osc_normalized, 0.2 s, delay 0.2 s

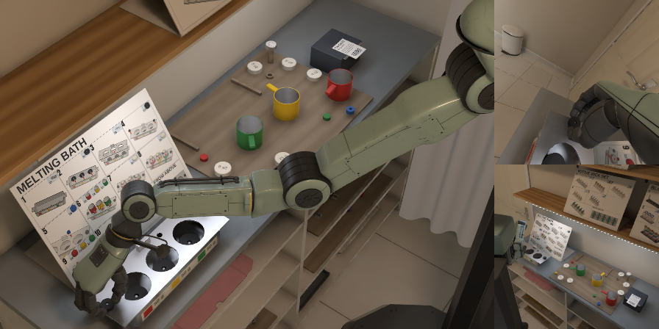R 819 226 76, 0 0 -100, 75 66 0, 20, tips 20 37 148, 30 75 149, 8 76 149, -14 49 79. Base. Camera 479 1081 1422, 3 -69 -72, -100 -4 0

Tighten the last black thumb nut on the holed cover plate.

[0.000, 0.001, 0.001, 0.001, 0.010, -0.346, 0.99, 0.002, 0.008, -0.005, -0.001, -0.017, -0.002, -0.006, -0.012, -0.006, 0.000, 0.000, -0.016, -0.001, 0.000, 0.001]
